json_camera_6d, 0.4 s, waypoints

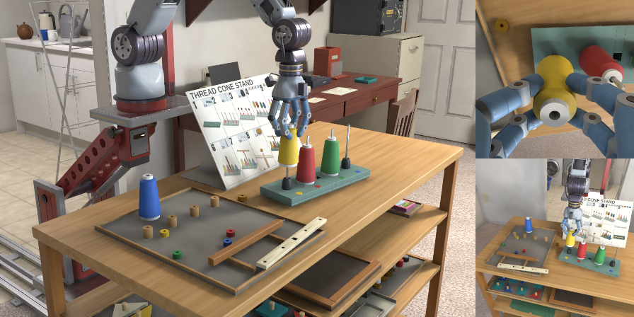R 134 -70 1384, 0 95 31, 76 -21 62, 19, tips 19 -17 146, 18 18 146, -18 17 146, -18 -17 146. Base. Camera 564, 0 -95 -32
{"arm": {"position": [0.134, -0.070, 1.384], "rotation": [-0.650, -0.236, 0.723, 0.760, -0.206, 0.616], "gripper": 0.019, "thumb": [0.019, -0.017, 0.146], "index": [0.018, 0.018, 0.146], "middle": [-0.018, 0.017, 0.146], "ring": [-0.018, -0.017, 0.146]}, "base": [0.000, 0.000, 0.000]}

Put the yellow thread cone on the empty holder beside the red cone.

{"arm": {"position": [0.135, -0.011, 1.404], "rotation": [-0.653, -0.241, 0.718, 0.758, -0.199, 0.622], "gripper": 0.005, "thumb": [0.018, -0.002, 0.140], "index": [0.019, -0.005, 0.136], "middle": [-0.017, -0.005, 0.135], "ring": [-0.017, 0.004, 0.137]}, "base": [-0.001, 0.000, 0.000]}
